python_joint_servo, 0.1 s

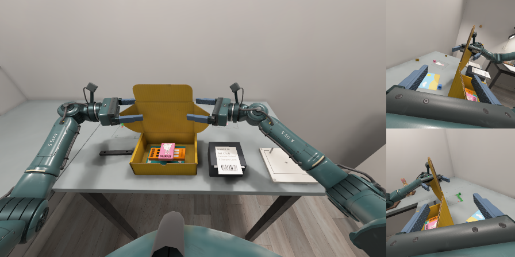R joints 39 37 -37 94 -68 38 -58, 560 -71 190, 41 91 -8, 91 -41 0, 100. L joints 44 24 -16 66 -69 79 -72, 588 132 186, 15 -98 -9, -99 -15 0, 100. Torso joints 403. Base. Head -7 41. Camera 112 -10 489, 75 -9 -66, -12 -99 0
right.servo_j([0.673, 0.645, -0.641, 1.648, -1.187, 0.668, -1.006])
right.gripper.move(0.100)
left.servo_j([0.776, 0.415, -0.285, 1.158, -1.212, 1.378, -1.261])
left.gripper.move(0.100)
torso.move(0.403)
base.move(0.000, 0.000, 0.000)
head.move(-0.120, 0.720)

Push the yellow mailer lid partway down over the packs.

right.servo_j([0.641, 0.552, -0.586, 1.577, -1.083, 0.743, -1.165])
left.servo_j([0.772, 0.367, -0.269, 1.111, -1.151, 1.419, -1.319])
head.move(-0.119, 0.719)
